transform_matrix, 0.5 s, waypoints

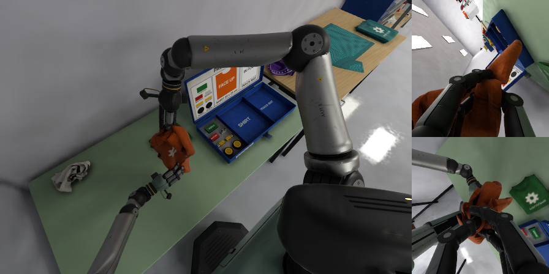R 572 -48 488, -11 34 -93, 85 -45 -27, 0, tips 0 -6 144, 23 -10 141, 0 11 150, -23 -2 144. L 517 -30 199, -2 -100 2, 71 -3 -71, 0, tips 0 8 144, 23 12 140, 0 -8 149, -23 9 142. Base. Camera 191 115 1053, 38 -36 -85, -65 -76 3
right matrix: 0.516 0.849 -0.115 0.572 0.823 -0.454 0.340 -0.048 0.237 -0.270 -0.933 0.488; gripper: 0.000; thumb: 0.000 -0.006 0.144; index: 0.023 -0.010 0.141; middle: 0.000 0.011 0.150; ring: -0.023 -0.002 0.144
left matrix: -0.708 0.706 -0.021 0.517 0.004 -0.026 -1.000 -0.030 -0.707 -0.708 0.016 0.199; gripper: 0.000; thumb: 0.000 0.008 0.144; index: 0.023 0.012 0.140; middle: 0.000 -0.008 0.149; ring: -0.023 0.009 0.142
base: 0.000 0.000 0.000

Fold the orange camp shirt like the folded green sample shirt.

right matrix: 0.630 0.775 -0.052 0.564 0.735 -0.573 0.362 -0.057 0.251 -0.266 -0.931 0.480; thumb: 0.000 0.013 0.133; index: 0.023 -0.011 0.141; middle: 0.000 -0.009 0.141; ring: -0.023 -0.006 0.142
left matrix: -0.845 0.533 0.050 0.516 -0.001 0.093 -0.996 -0.009 -0.535 -0.841 -0.078 0.219; thumb: 0.000 -0.015 0.131; index: 0.023 0.013 0.140; middle: 0.000 0.014 0.139; ring: -0.023 0.013 0.140
base: 0.000 0.001 0.000
